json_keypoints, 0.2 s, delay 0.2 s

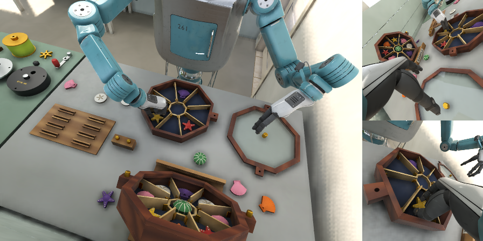R 501 -45 23, -1 0 -100, -44 90 0, 12, tips 16 28 124, 15 66 125, 7 44 67. L 480 354 132, 0 0 -100, -71 71 0, 96, tips 15 12 123, 21 -106 124, 4 -106 125. Base. Camera 886 115 629, -54 -8 -84, -26 96 7
{"right": {"points": [502.7, -44.7, 142.8, 508.3, -59.4, 22.7, 494.2, -30.3, 22.9], "thumb": [15.8, 27.6, 124.1], "index": [15.0, 66.0, 125.3], "middle": [6.7, 43.9, 66.9]}, "left": {"points": [480.1, 353.5, 252.2, 439.2, 394.7, 132.2, 521.4, 312.8, 132.2], "thumb": [15.2, 12.0, 123.1], "index": [21.2, -105.7, 124.2], "middle": [4.1, -106.2, 125.3]}, "base": [0.0, 0.0, 0.000]}

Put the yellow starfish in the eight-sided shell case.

{"right": {"points": [501.3, -44.7, 142.8, 509.7, -62.2, 22.8, 492.7, -27.2, 22.8], "thumb": [15.8, 23.1, 124.0], "index": [15.1, 70.5, 125.2], "middle": [6.7, 44.0, 66.6]}, "left": {"points": [480.1, 353.5, 252.2, 439.3, 394.6, 132.2, 521.4, 312.7, 132.2]}}
